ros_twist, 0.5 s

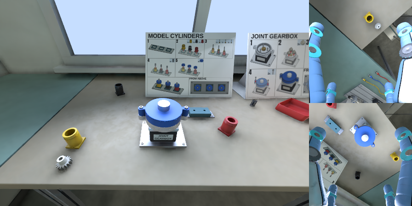R 413 -69 1254, 0 0 -100, 0 100 0, 126, tips 0 -70 123, 70 0 124, 0 70 124, -70 0 124. L 398 293 1205, 0 0 -100, 0 -100 0, 126, tips 0 73 123, 73 0 123, 0 -73 123, -73 0 123. Base. Head 0 35. Camera 165 0 1160, 82 0 -58, 0 -100 0

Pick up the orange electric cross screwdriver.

right_twist: {linear: {x: -0.026, y: -0.194, z: -0.052}, angular: {x: 0.00, y: 0.00, z: 0.10}}
right_gripper: {position: 0.090}
right_thumb: {thumb_x: 0.000, thumb_y: 0.022, thumb_z: 0.000}
right_index: {index_x: -0.034, index_y: 0.000, index_z: 0.000}
right_middle: {middle_x: 0.000, middle_y: -0.034, middle_z: 0.000}
right_ring: {ring_x: 0.034, ring_y: 0.000, ring_z: 0.000}
left_twist: {linear: {x: 0.000, y: 0.000, z: 0.000}, angular: {x: 0.00, y: 0.00, z: 0.00}}
left_gripper: {position: 0.126}
left_thumb: {thumb_x: 0.000, thumb_y: 0.000, thumb_z: 0.000}
left_index: {index_x: 0.000, index_y: 0.000, index_z: 0.000}
left_middle: {middle_x: 0.000, middle_y: 0.000, middle_z: 0.000}
left_ring: {ring_x: 0.000, ring_y: 0.000, ring_z: 0.000}
cmd_vel: {linear: {x: 0.000, y: 0.000}, angular: {z: 0.000}}
head: {pan: 0.00, tilt: 0.00}
